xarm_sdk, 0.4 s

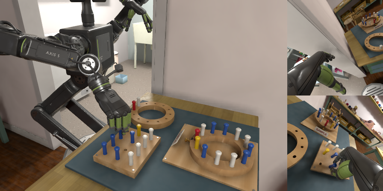R 386 -511 63, -1 0 -100, 91 -42 -1, 5, tips 15 33 124, 15 62 125, 6 43 74, -10 40 66, -21 39 60. L 295 -4 309, 0 0 -100, -100 0 0, 96, tips 15 12 123, 21 -106 124, 4 -106 125, -13 -107 122, -28 -104 102. Camera 599 -1012 441, -24 87 -43, 96 26 0
right.set_servo_cartesian([385.5, -511.2, 62.8, -179.5, 0.1, 65.0])
right.set_gripper_position(43)
right.move_thumb(15.2, 32.5, 123.9)
right.move_index(15.4, 61.7, 125.2)
right.move_middle(6.2, 43.2, 73.7)
right.move_ring(-10.1, 40.0, 66.1)
right.move_little(-21.1, 38.8, 59.9)
left.set_servo_cartesian([295.3, -4.4, 309.0, 179.9, 0.1, -90.0])
left.set_gripper_position(850)
left.move_thumb(15.1, 12.0, 123.1)
left.move_index(21.1, -105.7, 124.2)
left.move_middle(4.0, -106.2, 125.3)
left.move_ring(-12.5, -106.9, 121.5)
left.move_little(-28.1, -104.4, 102.2)

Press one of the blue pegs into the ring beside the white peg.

right.set_servo_cartesian([386.1, -511.1, 67.9, -179.5, 0.1, 65.0])
right.set_gripper_position(0)
right.move_thumb(15.2, 34.5, 123.9)
right.move_index(16.5, 56.5, 125.2)
right.move_middle(6.2, 42.5, 73.3)
right.move_ring(-10.2, 40.1, 65.6)
right.move_little(-21.5, 38.7, 60.0)
left.set_servo_cartesian([295.2, -4.4, 309.1, 179.9, 0.0, -90.0])
